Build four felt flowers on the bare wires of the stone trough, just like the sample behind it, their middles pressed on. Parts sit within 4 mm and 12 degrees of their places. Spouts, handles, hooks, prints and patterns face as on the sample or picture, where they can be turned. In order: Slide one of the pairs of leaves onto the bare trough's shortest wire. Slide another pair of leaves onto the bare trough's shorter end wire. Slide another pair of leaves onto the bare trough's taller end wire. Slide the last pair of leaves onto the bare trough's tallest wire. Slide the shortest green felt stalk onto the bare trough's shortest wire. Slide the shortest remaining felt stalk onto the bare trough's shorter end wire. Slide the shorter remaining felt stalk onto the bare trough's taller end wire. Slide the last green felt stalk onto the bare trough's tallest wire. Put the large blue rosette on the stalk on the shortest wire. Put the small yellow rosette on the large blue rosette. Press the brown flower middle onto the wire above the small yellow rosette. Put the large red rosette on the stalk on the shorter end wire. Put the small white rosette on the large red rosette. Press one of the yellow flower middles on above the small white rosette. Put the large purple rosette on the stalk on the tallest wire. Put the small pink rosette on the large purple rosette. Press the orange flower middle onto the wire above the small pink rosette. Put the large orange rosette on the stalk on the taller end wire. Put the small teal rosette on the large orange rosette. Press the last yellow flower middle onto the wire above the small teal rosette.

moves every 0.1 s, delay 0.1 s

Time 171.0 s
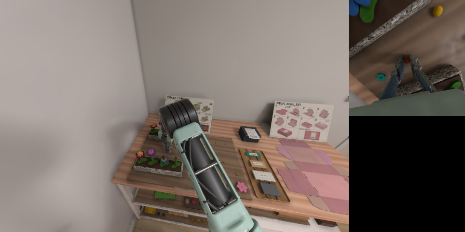C536 R487672379500600501592500461019e503550309

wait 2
R500494500
R499487499
R497474497
R495465493
R492457488
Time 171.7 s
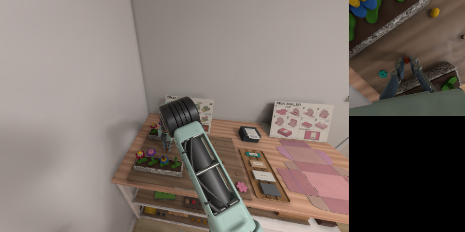C536 R486666378500600501592501461019e504547306

R487454483
R484456478
R482458475
R481462473
R478464471
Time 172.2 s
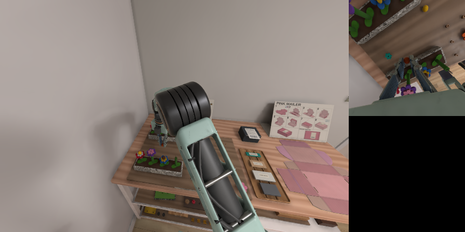C536 R479642368500600502592501461019e505532293

R477468470
R478473470
R482482474
R486491480
R491501488
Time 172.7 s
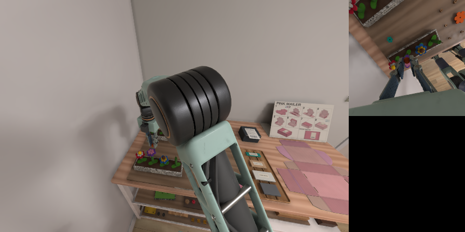C536 R468627353500600502592501461019e505523279

R496508495
R499508499
R500504500
hold
hold
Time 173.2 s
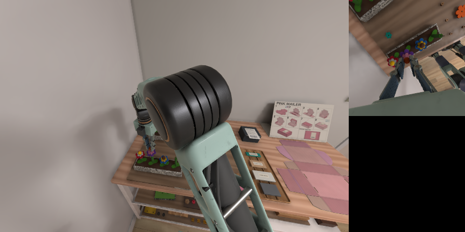C536 R466628349500600501592500461019e505522278

hold
R500502500
R500504500e496501500
R500505500e495502500
R499505500
R500505500
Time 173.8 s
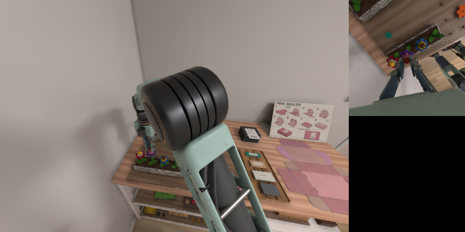C536 R466630349500600501592500461019e504523278

R500506500
R500505500
hold
hold
hold
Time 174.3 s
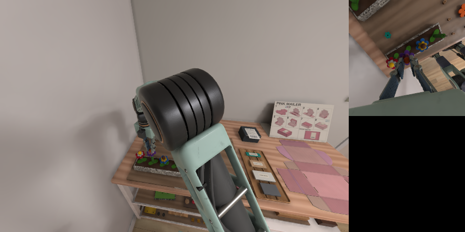C536 R466632349500600501592500461019e503524279

R500502500
R500505500
R500507500
R500507500
hold
R500507500
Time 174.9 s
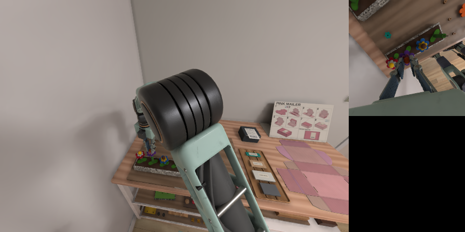C536 R466633350500600502592501461019e502524279

hold
hold
R500504500
R500502500
R500500500
R500499500
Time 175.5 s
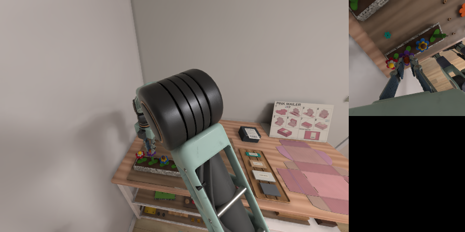C536 R466633349500600501592500461019e503524279

hold
R500498500
hold
hold
R500500500
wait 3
R500500500500500500511
hold
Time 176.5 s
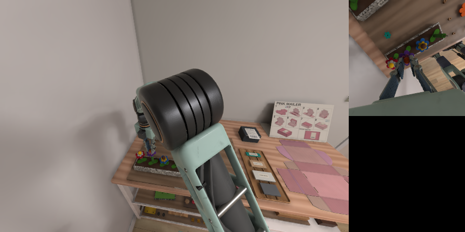C536 R466633349500600501592501461019e503524279

hold
hold
hold
hold
R500493500
R501485500500499500500
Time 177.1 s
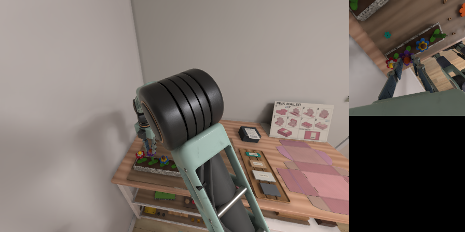C536 R466633349500600501592500461030e503524279

R504480500
R511482499500498500500
R526487499500496500500
R541492497500494500532
R549499496500492500500
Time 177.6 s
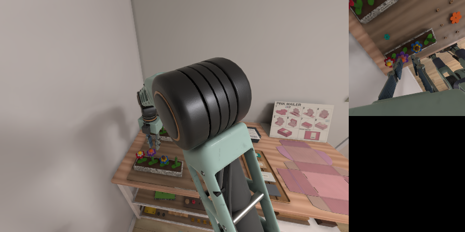C536 R474624349500600501594501465030e508520276

R552504496499491500500
R554508496499491500500
R555511496500492499500
R553514496500492499500
R553516496500491499500
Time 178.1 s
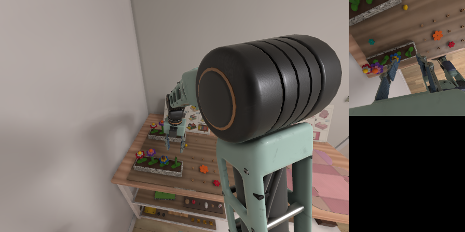C536 R503628347499600501598501481062e521514273

R552519496500492500500
R550522496500492500500
R548526497500492499500
R546529497500492499500
R542534497500493500500
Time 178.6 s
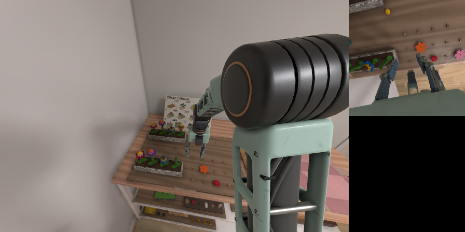C536 R531640346499600501600501496062e529514276

R536537497500495500500e506513526
R526538498500496499500e503515527
R516536499500497499500
R508528499
R503519500
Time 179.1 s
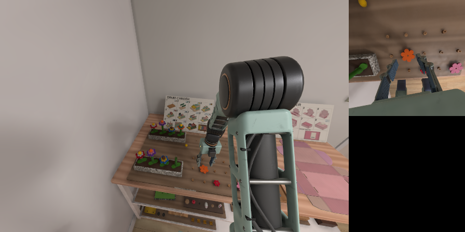C536 R546660345499600500600501505062e533521290

R500510500
R500505500
hold
hold
hold
R500503500
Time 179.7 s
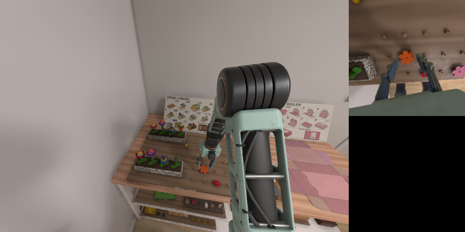C536 R546664345500600501600500505062e534523294

R500507500
R500511500
R500513500
R500511500
R500507500
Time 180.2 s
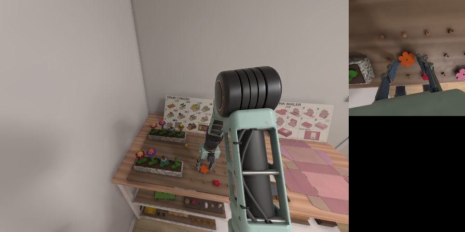C536 R546669345500600500600500505062e534526297

R500503500
hold
hold
R500500500501500500469
hold
hold
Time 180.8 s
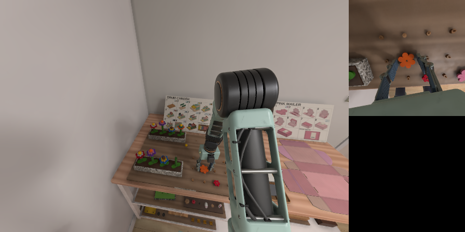C536 R546670345500600501600500505062e534527298

hold
hold
hold
hold
hold
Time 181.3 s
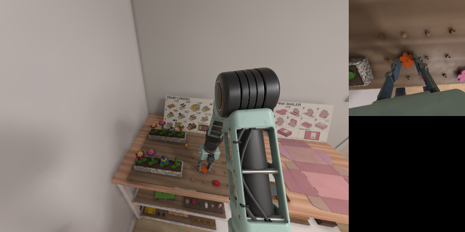C536 R546670345500600501600500505039e534526298

hold
hold
R500494500
R499486500
R495474500500498500500
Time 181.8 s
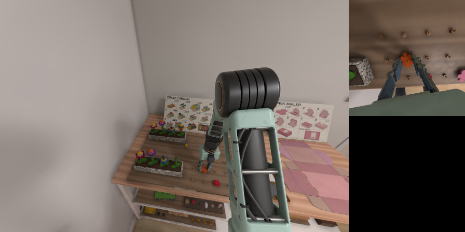C536 R546670345500600501600500505035e534526297

R488465500499497500500
R478461500499495500500
R469460500500493500500
R464462501500492500500
R461464501500491500500
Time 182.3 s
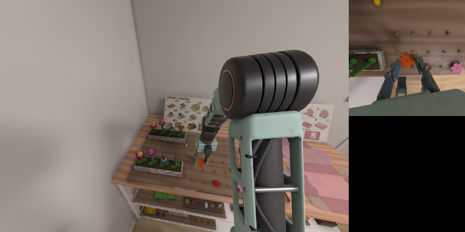C536 R537651345499600501599500512045e531517283

R458467501499491500500
R457470500499491500500
R458474500500490500500
R458479501500490501500
R464488501500492501500
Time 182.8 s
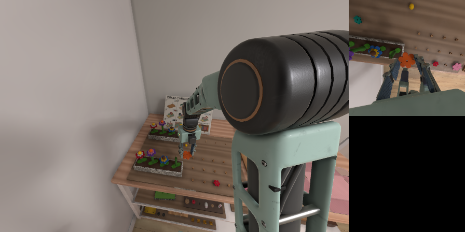C536 R514633345500600501596500529048e527513273

R473498501500494501500
R484505500500496501500
R493509500
R498509500
R500506500
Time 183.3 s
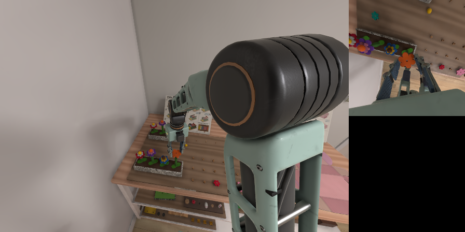C536 R502632345499600501592501539049e524514273

hold
hold
hold
R500501500
R500503501
R500505501
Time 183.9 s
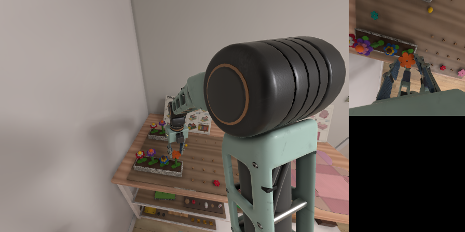C536 R502634345499600501592501538049e524514274

R500505500
R500504499
R500504500
R500505500
R500505500
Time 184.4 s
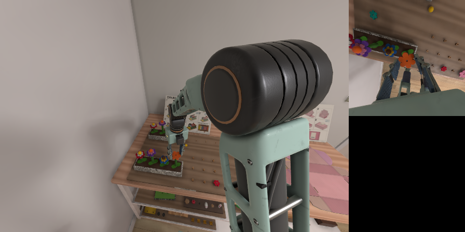C536 R502637345498600501592501538049e523515275

R501505500
R501505500
R500505500
R499505500
R500505500
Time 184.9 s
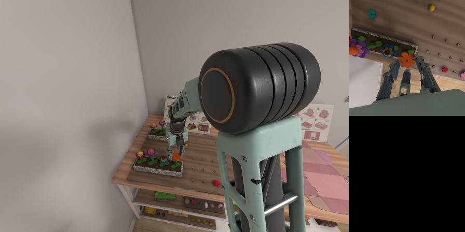C536 R502639345499600501592501538049e523516277

R500505500
R500503500500500500511
hold
hold
R500500500
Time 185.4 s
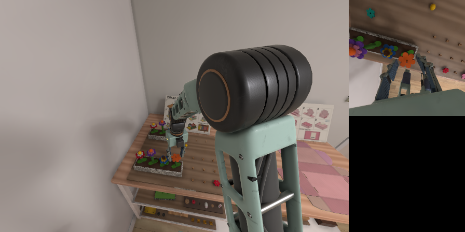C536 R502641345499600501592501538060e522516278

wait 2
R500494500
R500487500e499497492
R499479501
R496474503500501500500
R488477510500503500500
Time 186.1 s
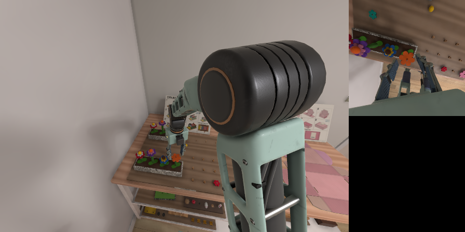C536 R501636345498600501592501539060e522515275

R478483519500506499484
R468493527499508499500
R462502532499509500500
R462511532500510500500
R462515532501510500500
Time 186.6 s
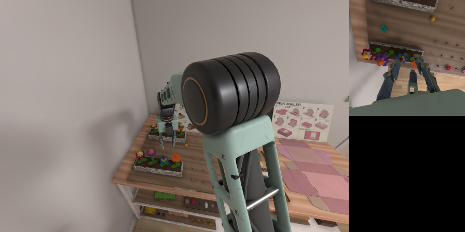C536 R488629356499600500596500527044e516520281

R463520531501509500500
R465525530501509501500
R467530528501509501500
R470534526501508501500
R474540522501506500500
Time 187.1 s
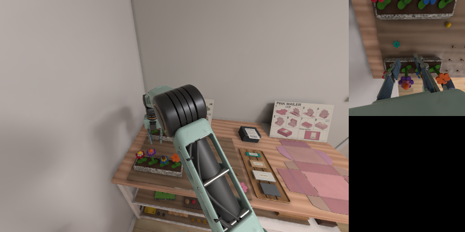C536 R468640372500600500600500510044e502537297

R479542518501505500500
R486540512501504501500
R493534507
R498525504
R499517502
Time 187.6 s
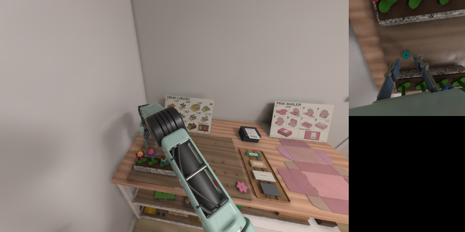C536 R458661380500600500600500501044e494556307

R500509500
R500505500
hold
hold
hold
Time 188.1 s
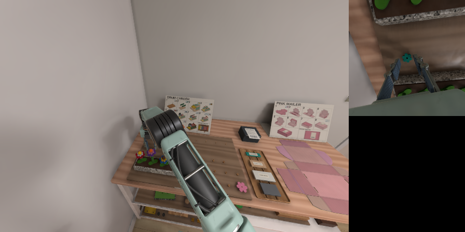C536 R458666380500600501600500502044e494559308

R501503499
R500507499
R500511500500501500500
R500513500
R500511500
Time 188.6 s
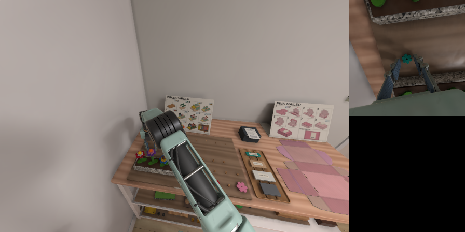C536 R458670380500600501600500501044e493560308

R500506500
R500503500
hold
R500501500500500500475
hold
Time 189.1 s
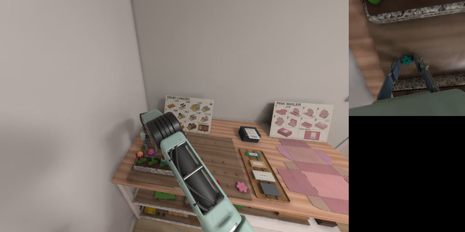C536 R458672380500600501600500501044e493562309

hold
hold
hold
hold
hold
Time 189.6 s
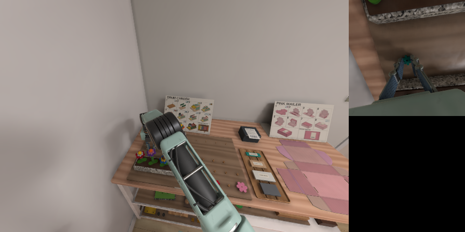C536 R458672380499600501600501501022e493562309

hold
R501495500
R502489498500499500500
R508478493500498500500e502480490
R515470487500496500500
R523466481500494500500
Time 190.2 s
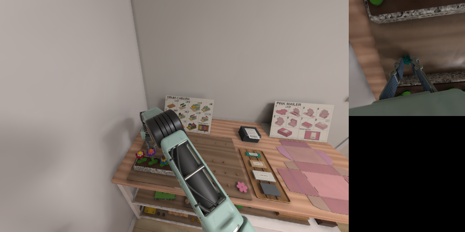C536 R460667379499600501600501502022e494557307

R528466477500493500500
R530467475499493500500
R531468474499493499500
R532470473499492499500
R533471472499492500500
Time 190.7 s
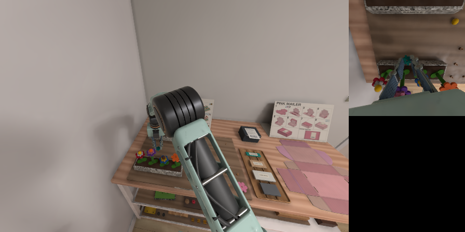C536 R474649367499600502599501515022e504535295

R533473473499492500500
R533474473499492499500
R532476473499492499500
R531480474499492499500
R526487478499494499500
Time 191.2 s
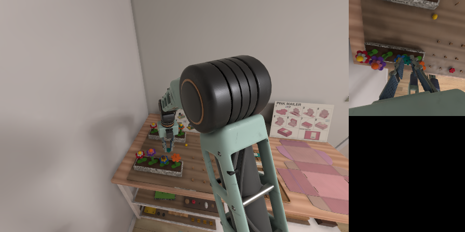C536 R492634352499600502596501529022e518518280

R519493484499495499500
R511501491
R505506496499499500500
R501507499
R500504500
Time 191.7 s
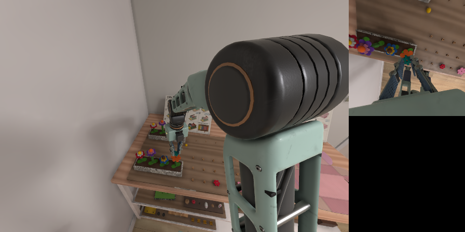C536 R502632345499600501593501537022e524514273

R500502500
hold
hold
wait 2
R500502500
R500504501
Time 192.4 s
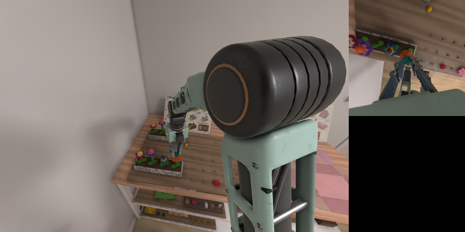C536 R502633345499600501593501537022e524514274

R500505501
R500505500
R500505500
R500505500
R500505500
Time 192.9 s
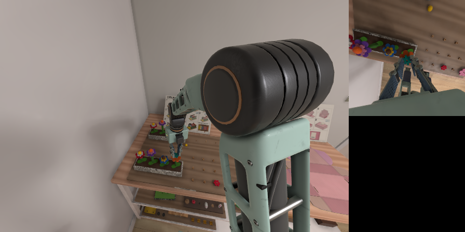C536 R502636345499600501593501537022e523515275

R500505500
R500505500
R500505500500500500520
R500503500
hold
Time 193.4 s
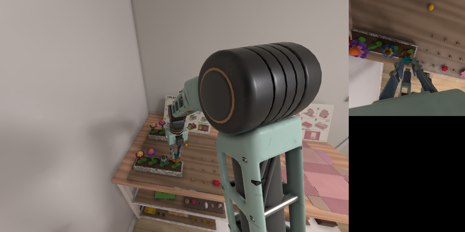C536 R502638345499600500593501537024e522515277

hold
hold
hold
R500495500
R500489500
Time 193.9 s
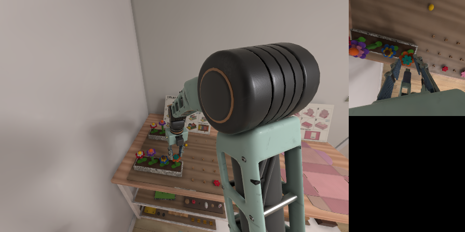C536 R502638345499600500593501537042e522516277

R501484502
R503484507500501500500
R508491518500503500500
R513501529500504500490
R516511538500505500500
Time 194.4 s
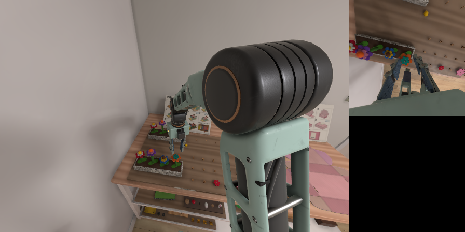C536 R504632350499600501594501534042e524515276

R518517542500506499500
R518522542500507500500e493524537
R518525542501507500500
R517526541501506500500
R517528540501506500500
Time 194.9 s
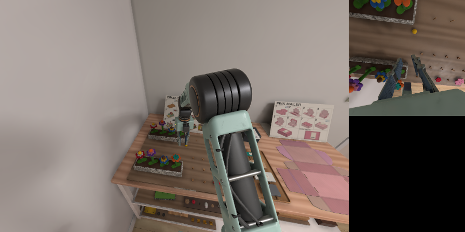C536 R513643373500600500597500523032e521527295

R517531539501506500500
R516532536501506500500
R512530528501504500500
R508527520501503500500
R504521511
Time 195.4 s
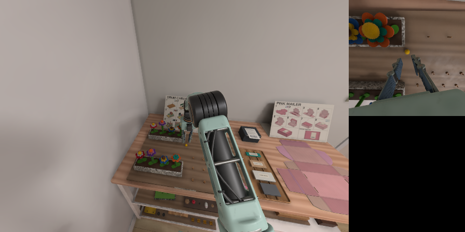C536 R521659391500600499599501514032e523545313

R501514504
R500508501
R500504500
R500502500
hold
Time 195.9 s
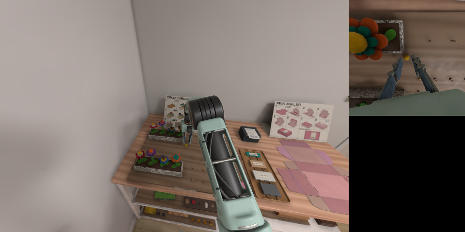C536 R522665393500600500599500513032e523551317

hold
R500503500
R499507500
R499512500
R500515500
R501512500
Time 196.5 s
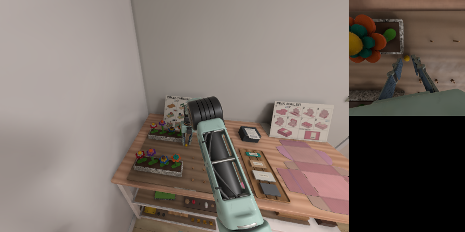C536 R522668393500600500599500513032e523552317

R500508500
hold
hold
R500500500500500499480
hold
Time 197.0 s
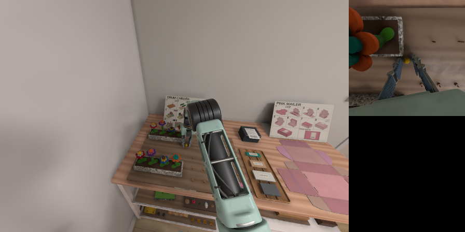C536 R522672393500600500599500513032e523554318

R500500500500500500500
hold
hold
hold
R500500500500500500493
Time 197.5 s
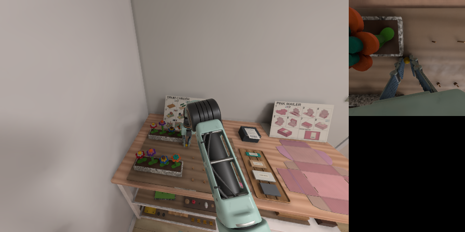C536 R522672393500600501599500513019e523554318

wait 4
R500494499
R499486496
R495475488
R490467479
R487463470
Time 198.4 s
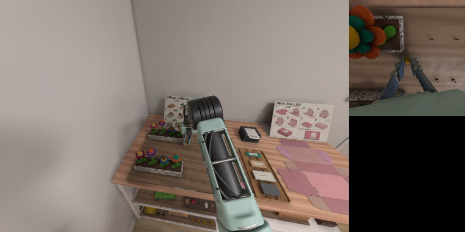C536 R521666390500600501599500513019e522549315

R484463464
R483464461
R482465460
R483467459
R482469458e497472460
